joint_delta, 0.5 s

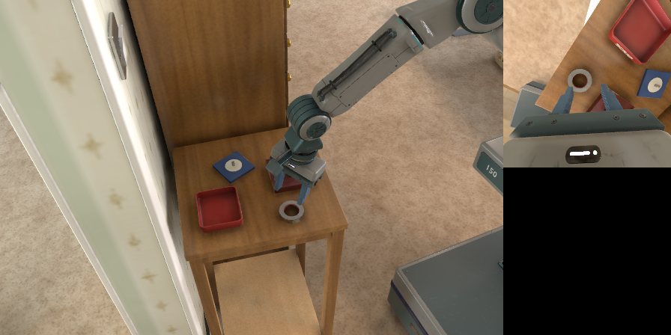R joints 25 43 16 86 -19 43 -33, 656 -167 66, 15 -7 -99, 51 -85 14, 53. Torso joints 509. Camera 938 481 889, -20 -66 -72, -93 36 -7

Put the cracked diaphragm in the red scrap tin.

R472409339695581149842472
